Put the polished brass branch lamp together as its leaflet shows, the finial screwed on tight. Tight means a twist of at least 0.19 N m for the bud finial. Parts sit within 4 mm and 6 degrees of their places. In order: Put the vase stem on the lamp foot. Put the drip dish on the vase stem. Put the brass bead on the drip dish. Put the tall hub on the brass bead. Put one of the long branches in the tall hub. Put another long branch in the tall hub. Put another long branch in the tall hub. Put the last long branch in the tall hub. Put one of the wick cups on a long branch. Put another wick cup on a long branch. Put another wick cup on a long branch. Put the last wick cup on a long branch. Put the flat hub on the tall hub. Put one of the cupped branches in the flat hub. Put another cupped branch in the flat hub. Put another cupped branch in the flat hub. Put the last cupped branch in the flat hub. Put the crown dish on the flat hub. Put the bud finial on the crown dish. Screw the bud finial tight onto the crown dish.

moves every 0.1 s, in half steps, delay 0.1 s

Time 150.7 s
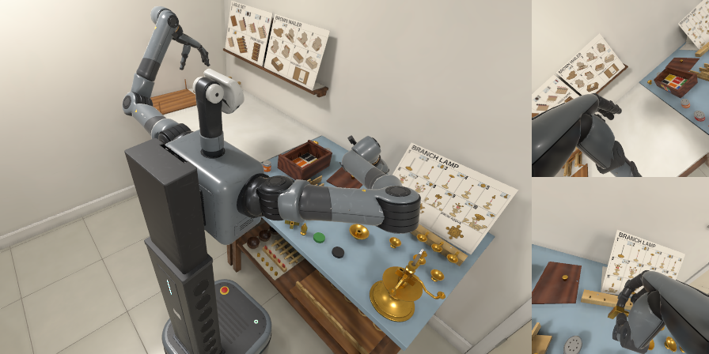C539 R607683477489597519592503538000t517535607i525555609m506545563r486543557e580619370 L426619583500600500419500441096t517513622i529394623m506393625r482393621e381639520

R470492448500440503500
R471494452502444501500
R472496455500448500500
R471498459499450502500
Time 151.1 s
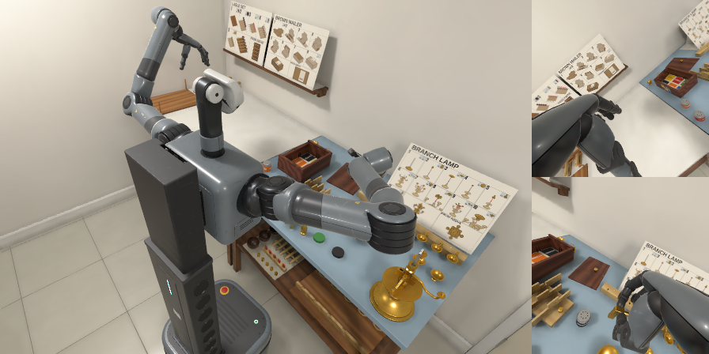C539 R600681466482598513568502574000t517535607i525555609m506545563r486543557e571618355 L426619583500600500419500441096t517513622i529394623m506393625r482393621e381639520

R471500462499452502500
R473502463499454502500
R471504462499452502500
R468506460499448502500
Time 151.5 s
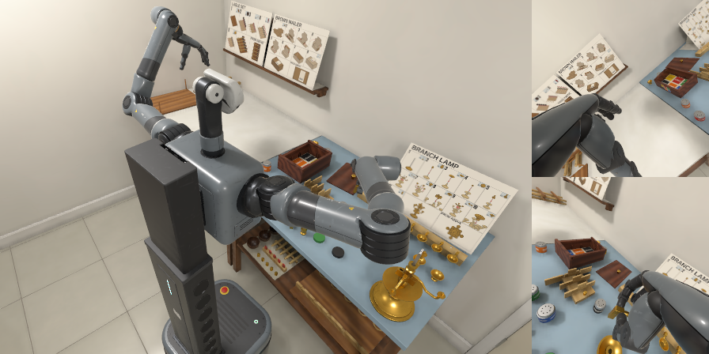C539 R593682457479598506537502593000t517535607i525555609m506545563r486543557e565617349 L426619583500600500419500441096t517513622i529394623m506393625r482393621e381639520

R465506457499446502500
R465508454499442502500
R468510450499438502500
R480512444499436502500
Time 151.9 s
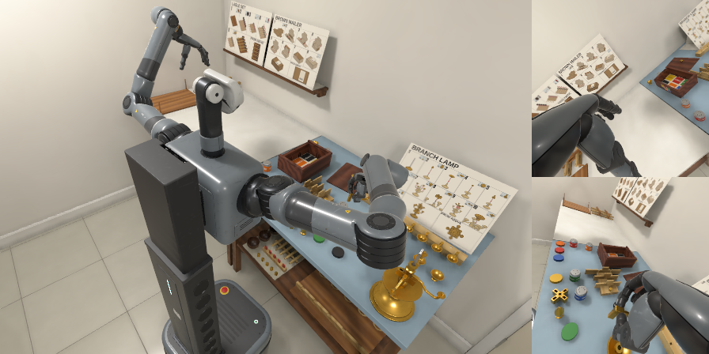C539 R585684447479598497496503600000t517535607i525555609m506545563r486543557e562617346 L426619583500600500419500441096t517513622i529394623m506393625r482393621e381639520

R491510440499436502500
R503508438499436502500
R513508439499436502500
R521506440499436502500
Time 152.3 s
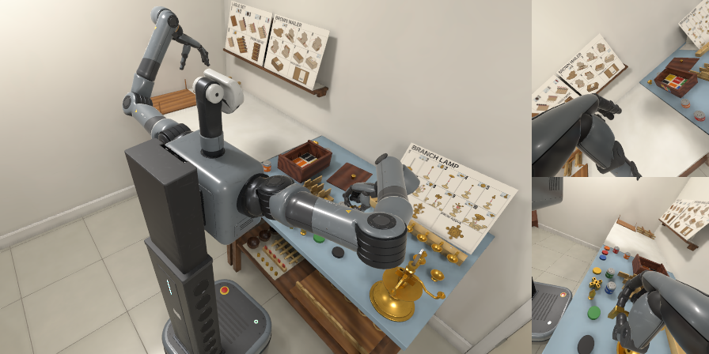C539 R584686434484598488451502587000t517535607i525555609m506545563r486543557e563617346 L426619583500600500419500441096t517513622i529394623m506393625r482393621e381639520

R529504441497436500500
R532504444497436500500
R535502446496436502500
R539502447497436500500
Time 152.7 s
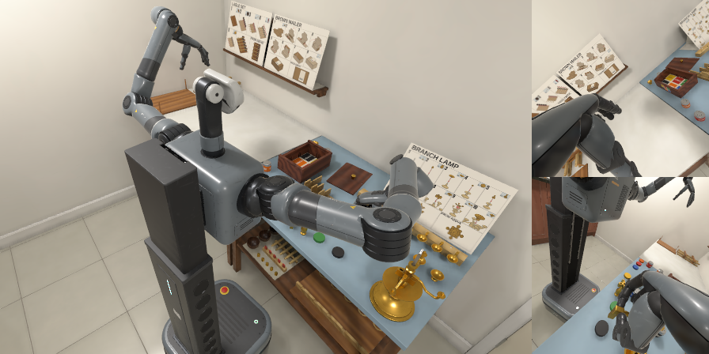C539 R590687421491598482417503555000t517535607i525555609m506545563r486543557e566617350 L426619583500600500419500441096t517513622i529394623m506393625r482393621e381639520

R539502447499436502500
R539502447499436502500
R541502448497436500500e511496519
R541506448498436499500
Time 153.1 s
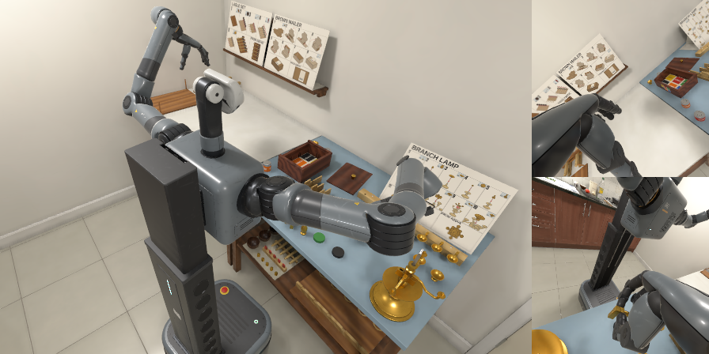C539 R598688409500598480401502511000t517535607i525555609m506545563r486543557e570618354 L426619583500600500419500441096t517513622i529394623m506393625r482393621e381639520

R540506450498436499500
R535510449497440500500
R534512453497446500500
R532522459497460500500
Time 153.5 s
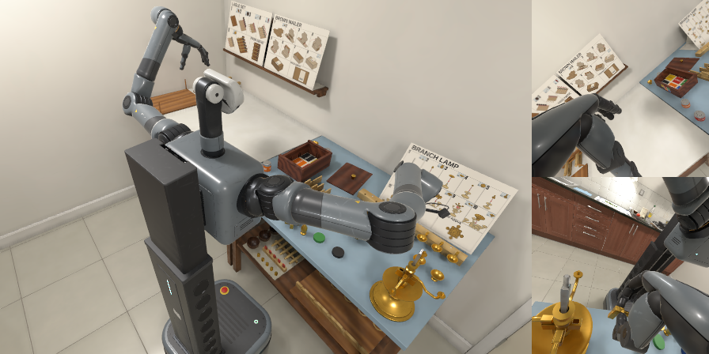C539 R607690399509598483406503466000t517535607i525555609m506545563r486543557e571618355 L426619583500600500419500441096t517513622i529394623m506393625r482393621e381639520

R526530467498476499500
R516520480498490499500
R505506494
R500500500
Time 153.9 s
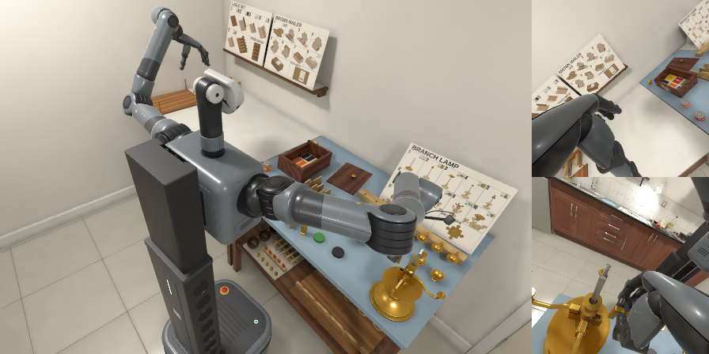C539 R611694393512598484412502452000t517535607i525555609m506545563r486543557e571619355 L426619583500600500419500441096t517513622i529394623m506393625r482393621e381639520

hold
R502500497500500500500
R514506483505498507500t505517491i499482486
R522512472510496513500
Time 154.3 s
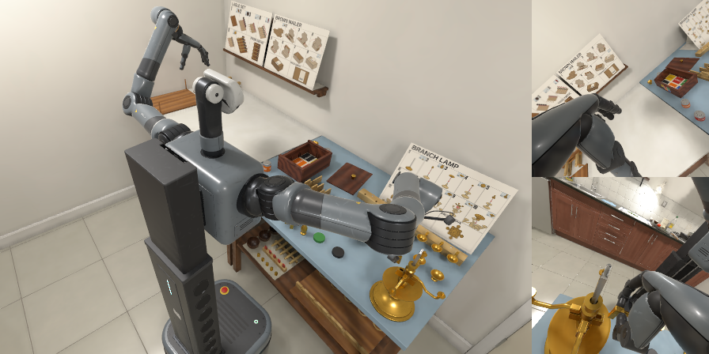C539 R612695392511598484413502451000t517535607i525555609m506545563r486543557e571619355 L426619583500600500419500441096t517513622i529394623m506393625r482393621e381639520

R517512478507496511500
R506508492
R500506500
R499504502
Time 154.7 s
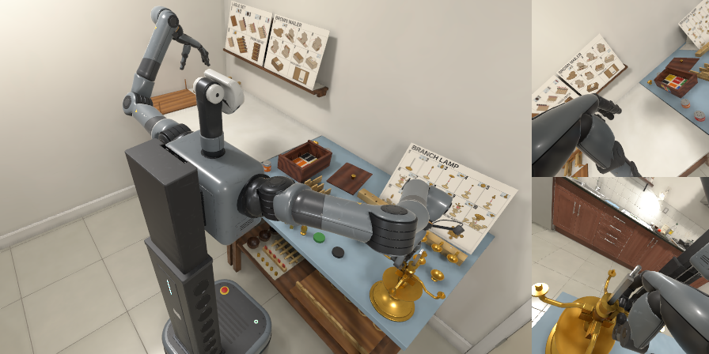C539 R614697388505599488414499450000t517535607i525555609m506545563r486543557e571619355 L426619583500600500419500441096t517513622i529394623m506393625r482393621e381639520

hold
hold
hold
R500502500
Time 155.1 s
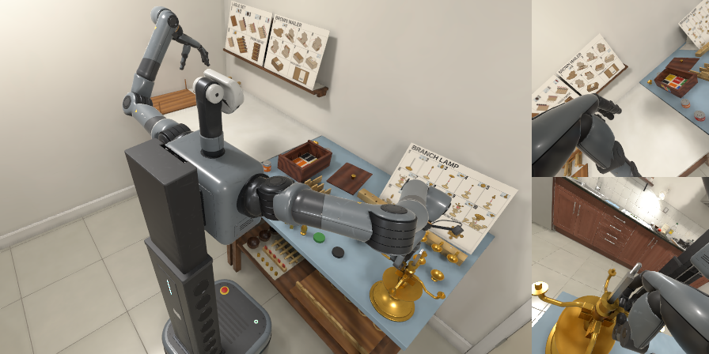C539 R614698389506599488414499450000t517535607i525555609m506545563r486543557e571619355 L426619583500600500419500441096t517513622i529394623m506393625r482393621e381639520

R500506500
R500510500
R498510499
R498510499
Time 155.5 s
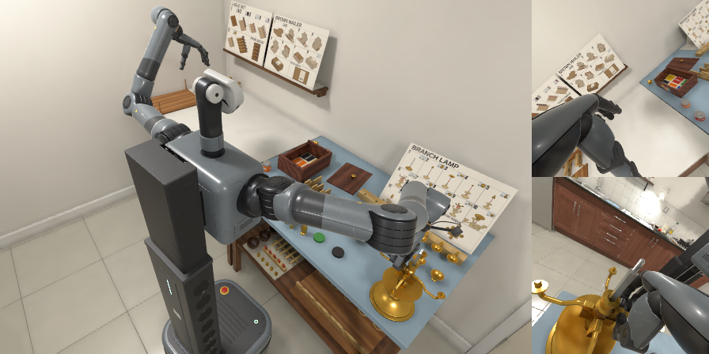C539 R614699389506599488414499450000t517535607i525555609m506545563r486543557e572620356 L426619583500600500419500441096t517513622i529394623m506393625r482393621e381639520

R500510500
R500512500
R500512500
R500510500
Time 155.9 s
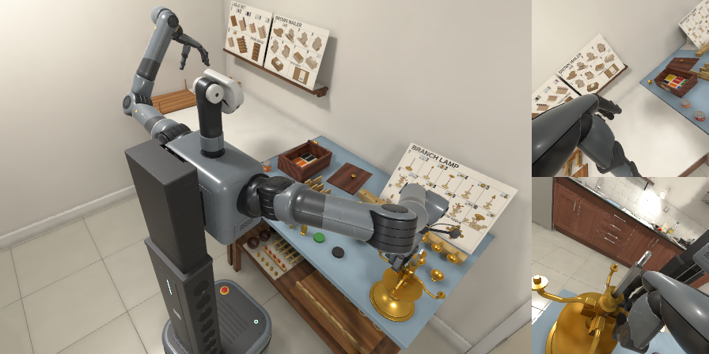C539 R614702389506599488414499450000t517535607i525555609m506545563r486543557e572620356 L426619583500600500419500441096t517513622i529394623m506393625r482393621e381639520

R500508500
R500506500
hold
hold
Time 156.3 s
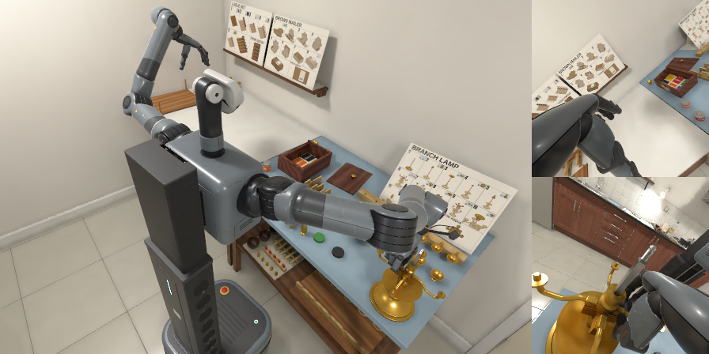C539 R614703389506599488414499450000t517535607i525555609m506545563r486543557e573620357 L426619583500600500419500441096t517513622i529394623m506393625r482393621e381639520

R500500500
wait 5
Rt502510496i499489493
Rt500501500i500499500
Rt500499500i500501500
Rt500498500i500502500
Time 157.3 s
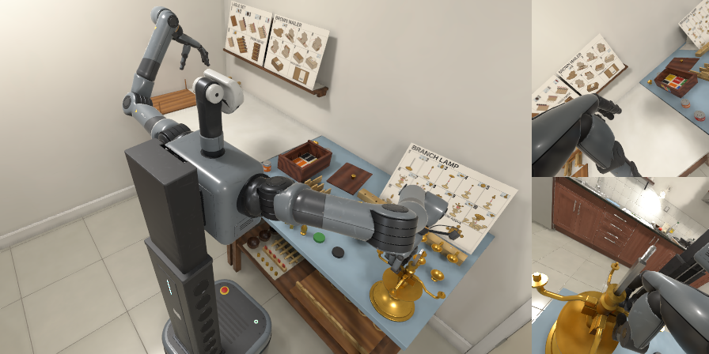C539 R614703389506599488414499450000t517535607i525555609m506545563r486543557e573620357 L426619583500600500419500441096t517513622i529394623m506393625r482393621e381639520

Rt500498500i500502500
Rt500497500i500503500
Rt501495501i501505500m500499504r500499503
Rt501497500m500498507r500499505
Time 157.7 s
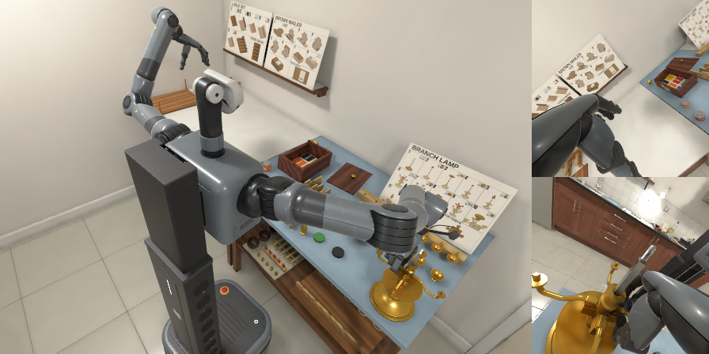C539 R614703389506599488414499450003t516532607i525558609m506545563r486543557e573620357 L426619583500600500419500441096t517513622i529394623m506393625r482393621e381639520

Rt501500500m500498507r500499505
Rt500501500m500500506r500499505
Rm500501504r500499505
Rm500501503r500499504
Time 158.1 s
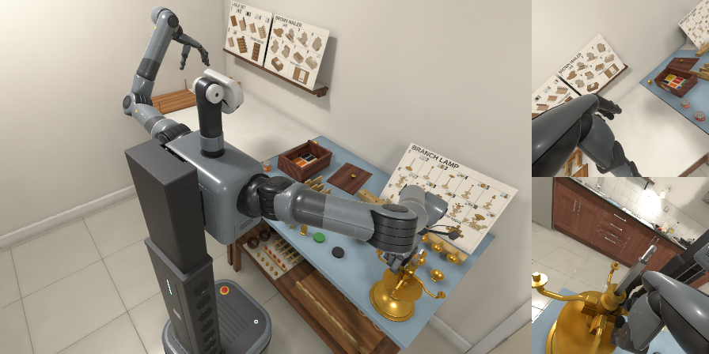C539 R614703389506599488414499450006t517530607i525562609m506543571r487542562e573620357 L426619583500600500419500441096t517513622i529394623m506393625r482393621e381639520

hold
Rm500500501
hold
R498490503
R494470511
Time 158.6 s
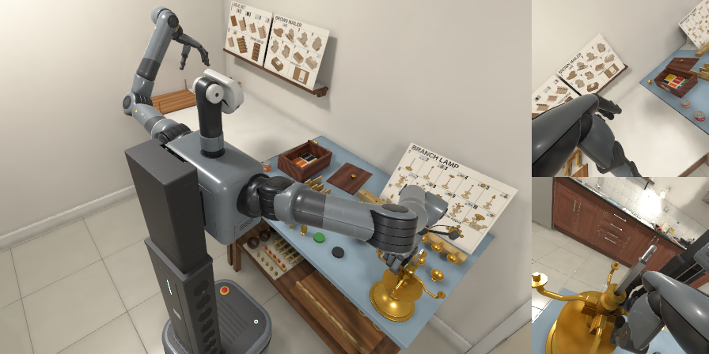C539 R614703389506599488414499450007t517530608i525562609m506544574r487541566e573620357 L426619583500600500419500441096t517513622i529394623m506393625r482393621e381639520

R491454518
R487448520
R489458517
R497480508
